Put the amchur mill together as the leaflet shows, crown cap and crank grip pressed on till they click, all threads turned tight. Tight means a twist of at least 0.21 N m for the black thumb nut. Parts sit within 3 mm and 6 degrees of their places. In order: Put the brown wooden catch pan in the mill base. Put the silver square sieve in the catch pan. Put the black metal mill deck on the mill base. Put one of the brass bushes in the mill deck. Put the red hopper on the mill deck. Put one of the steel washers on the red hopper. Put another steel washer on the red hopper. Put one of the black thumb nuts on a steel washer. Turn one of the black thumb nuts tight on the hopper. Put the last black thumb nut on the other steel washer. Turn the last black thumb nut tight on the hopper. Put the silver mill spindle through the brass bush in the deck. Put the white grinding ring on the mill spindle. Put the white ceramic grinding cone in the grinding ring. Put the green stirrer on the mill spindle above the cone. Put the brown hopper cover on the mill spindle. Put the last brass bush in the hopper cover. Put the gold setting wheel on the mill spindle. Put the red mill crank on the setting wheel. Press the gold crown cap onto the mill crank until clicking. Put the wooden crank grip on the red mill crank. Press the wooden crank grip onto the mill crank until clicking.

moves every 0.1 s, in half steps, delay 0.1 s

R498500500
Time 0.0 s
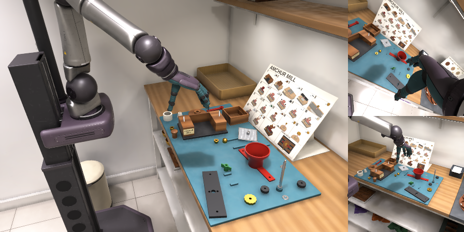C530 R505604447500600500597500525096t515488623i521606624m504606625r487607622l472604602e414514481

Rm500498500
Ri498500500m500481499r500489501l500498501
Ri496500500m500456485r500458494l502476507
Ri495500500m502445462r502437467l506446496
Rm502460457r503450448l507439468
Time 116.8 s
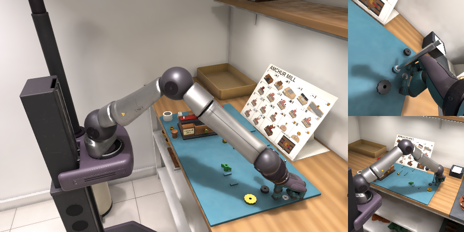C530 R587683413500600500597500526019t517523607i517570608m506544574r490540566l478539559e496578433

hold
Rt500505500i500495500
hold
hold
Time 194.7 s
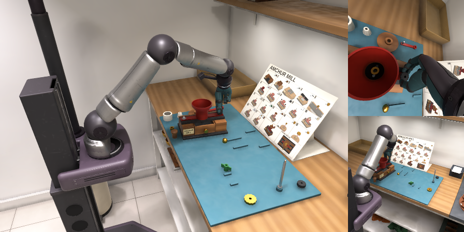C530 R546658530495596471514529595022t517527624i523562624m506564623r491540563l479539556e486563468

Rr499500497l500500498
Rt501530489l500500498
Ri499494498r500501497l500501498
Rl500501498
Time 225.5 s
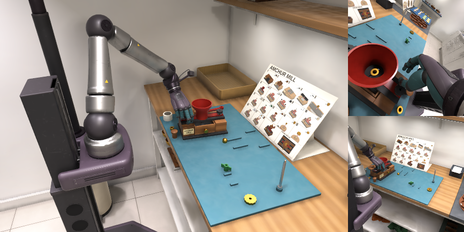C530 R506658512513599505535500406024t521532623i524570626m506570625r490541566l479540559e429550501

R470502522t492494501
R480500532t494491502
R496500536t497489502
R510500536t500489502
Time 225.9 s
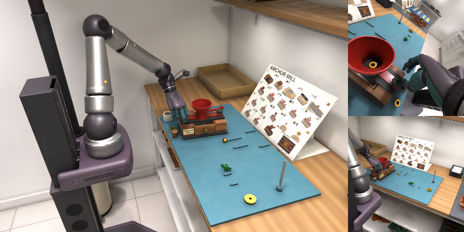C530 R501658515513599505536500407023t511532622i524570626m506570625r490541566l479540559e426550500

R522500528t503490502
R532500516t506492502
R538500500t508496501
R536500486t509500501
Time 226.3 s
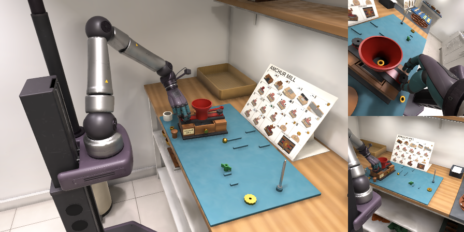C530 R503658520513599505536500407037t508519624i524570626m506570625r490541566l479540559e427552503

R528498472t508504500
R516498462t506508500
R502498458t502509499
R486498460t499510499
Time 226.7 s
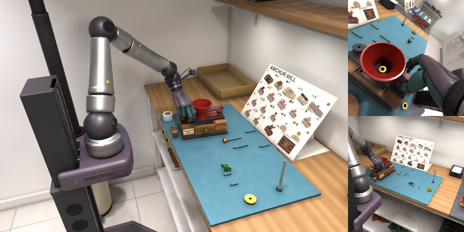C530 R509658517513599505536500407039t520516625i524570626m506570625r490541566l479540559e430552504

R474500466t496510498
R462500478t493508499
R458502494t491503499
R460502510t490498500
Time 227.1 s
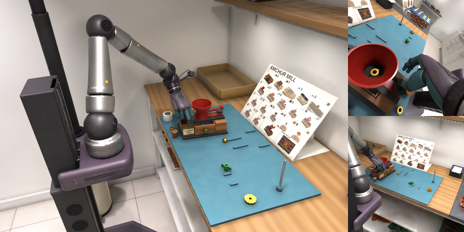C530 R506658512513599505535500406025t522530623i524570626m506570625r490541566l479540559e429550501

R468502524t491494501
R480502534t492491502
R494500538t496488502
R510500536t500488502
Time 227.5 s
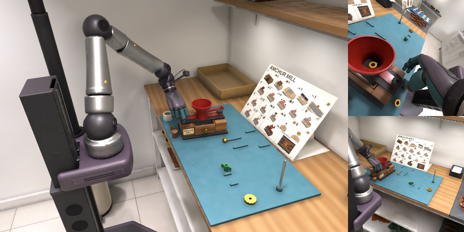C530 R501658515513599505536500407025t510530623i524570626m506570625r490541566l479540559e426550500

R522500528t503490501
R532500514t505493501
R538500500t507497501
R534500484t506501501
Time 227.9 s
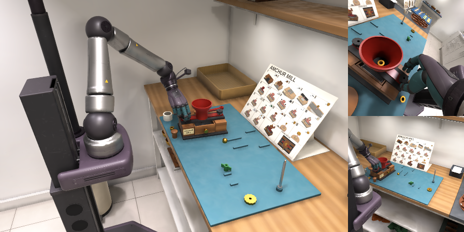C530 R504658520513599505536500407039t511517624i524570626m506570625r490541566l479540559e427552504

R528498474t506504500
R516498464t505508500
R502498460t503510499
R486498458t500512499
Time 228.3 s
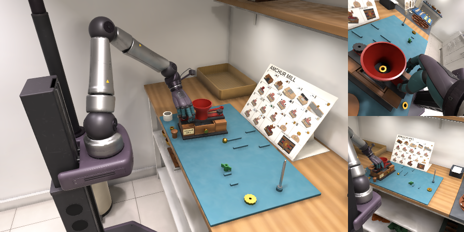C530 R509658517513599505536500407041t519514625i524570626m506570625r490541566l479540559e430552504

R476498460t497513499
R472500464t494511499
R474500474t491505499
Rt491500499
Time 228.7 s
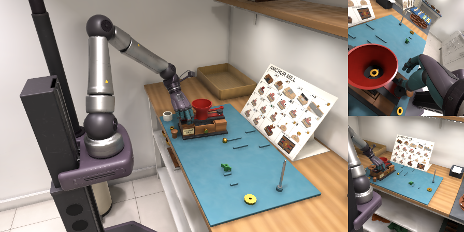C530 R506658511513599505535500406027t519529624i524570626m506570625r490541566l479540559e429550501

R492500492t497496500
Rt499495501
Rt501496501
Rl500499501
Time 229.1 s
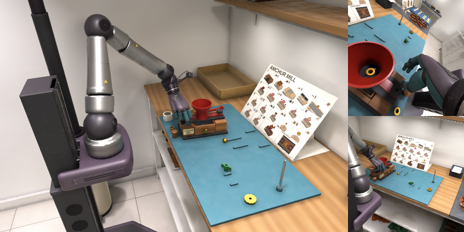C530 R505658510513599505536500407031t514525624i524570626m506570625r490541566l479539559e428549500

Rt501499500
Rt501498500
R496498502
R494498506
R490498510
R488500512t500497501
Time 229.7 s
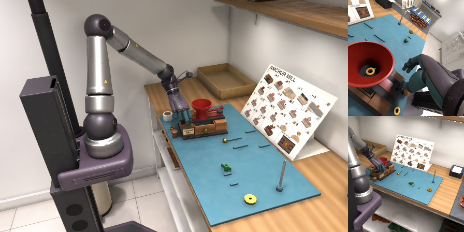C530 R504658511513599505536500407029t515526624i524570626m506570625r490541566l479539560e427549500

R488500512t500495501
R486500512t500493501
R488500512t501492501
R488500514t501491501
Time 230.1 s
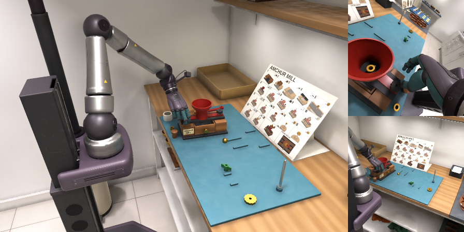C530 R502658512513599505536500407028t514527624i524570626m506570625r490541566l479539560e427549500

R490500514t502491501
R492498516t502491501
R496498514t503493501
R498498516
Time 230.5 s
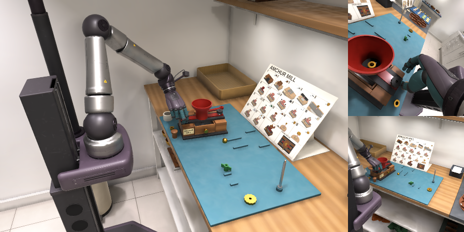C530 R501658514513599505536500407033t513522624i524570626m506570625r490541566l479539560e426550500

R500500516t504496501
R502500516t505497501
R504500516
R508500514t505500500
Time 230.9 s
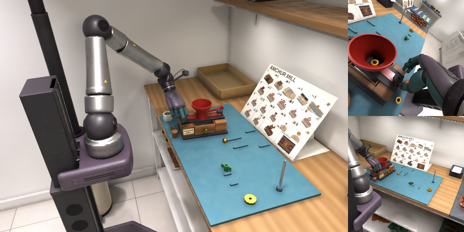C530 R501658517513599505536500407037t513519625i524570626m506570625r490541566l479539560e426550501

R510500512t505502500
R512498510t504504500
R512498506t503505500
R514498504t502506499
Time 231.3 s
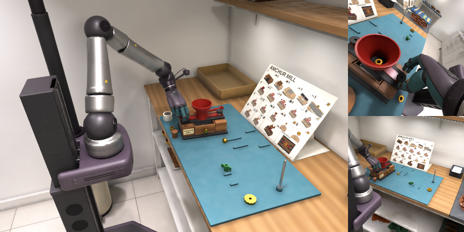C530 R502658519513599505536500407037t517518625i524570626m506570625r490541566l479539560e426551503

R514500502t501506499
R516500500t501507499
R516498498t501507499
R516498494t502508499
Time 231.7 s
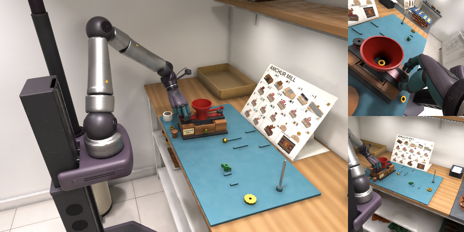C530 R504658520513599505536500407036t516519625i524570626m506570625r490541566l479539560e427552504

R516498492t502509499
R516498488t501509498
R514498486t501510498
R512498484t500510498
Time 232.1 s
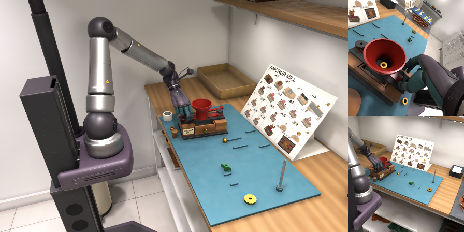C530 R507658520513599505536500407035t517521625i524570626m506570625r490541566l479539560e429553505

R510498482t498509498
R506498480
R504500480t496507499
R500500478
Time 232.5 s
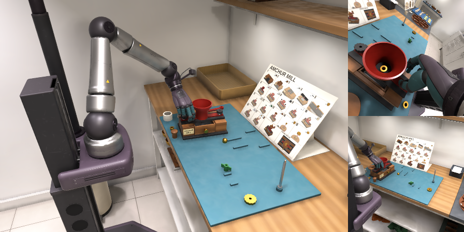C530 R509658518513599505536500407030t519525624i524570626m506570625r490541566l479539560e430553505

R498500478t495504500
R496500478t494502500
R492500480t493500500
R490500480t492499500
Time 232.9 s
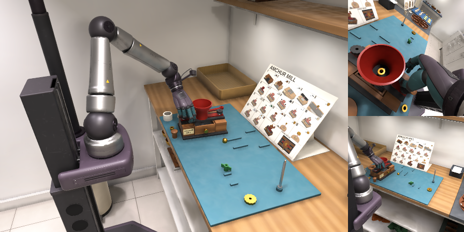C530 R509658516513599505536500407026t519529624i524570626m506570625r490541566l479539560e430552504

R486500482t492498500
R484500484t491496500
R482500486t491495500
R482502490t491493500
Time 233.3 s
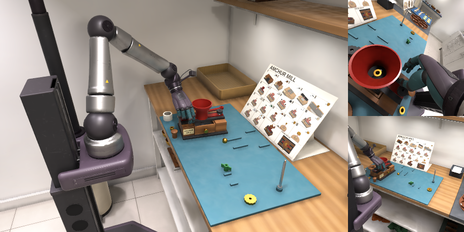C530 R508658513513599505535500406026t517530624i524570626m506570625r490541566l479539560e429551502

R480502492t492492500
R480502496t494490500
R482500500t498491501
R482500502t499490501
